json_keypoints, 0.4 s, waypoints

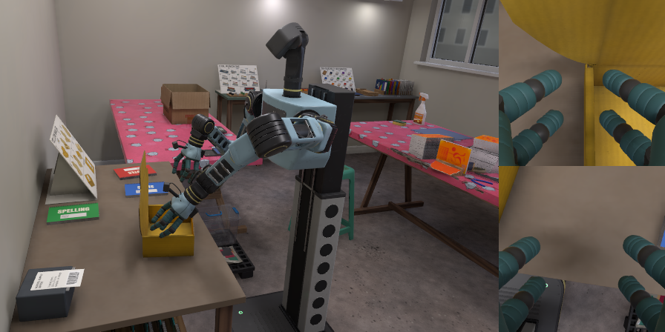R 389 -213 140, 36 0 -93, 19 -98 7, 62, tips 18 -39 131, 19 39 131, -19 39 131, -19 -39 131. L 535 132 113, 69 -14 -71, -20 -98 0, 30, tips 19 23 131, 19 -23 131, -19 -23 131, -19 23 131. Base. Camera 703 1252 729, -36 -87 -34, -93 36 6
{"right": {"points": [346.1, -213.2, 251.8, 381.6, -172.9, 137.0, 397.2, -252.8, 142.7], "thumb": [18.2, -38.9, 131.2], "index": [18.6, 38.9, 131.3], "middle": [-18.6, 38.7, 131.3], "ring": [-18.6, -38.7, 131.0]}, "left": {"points": [452.5, 148.9, 198.2, 530.0, 107.2, 112.9, 540.1, 155.9, 112.8], "thumb": [18.9, 23.0, 131.0], "index": [18.6, -22.8, 130.6], "middle": [-18.6, -23.2, 130.8], "ring": [-18.6, 22.9, 131.3]}, "base": [0.0, 0.0, 0.000]}

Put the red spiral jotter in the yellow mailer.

{"right": {"points": [338.5, -237.7, 254.8, 357.0, -196.7, 136.1, 376.9, -276.6, 140.2], "thumb": [18.2, -39.0, 131.2], "index": [18.6, 39.3, 131.3], "middle": [-18.6, 39.2, 131.3], "ring": [-18.6, -39.1, 131.1]}, "left": {"points": [453.5, 151.1, 207.5, 531.1, 109.2, 122.3, 541.3, 158.3, 122.2], "thumb": [18.9, 23.7, 130.9], "index": [18.6, -22.9, 130.5], "middle": [-18.6, -23.7, 130.8], "ring": [-18.6, 23.0, 131.3]}, "base": [0.0, -0.8, -0.001]}
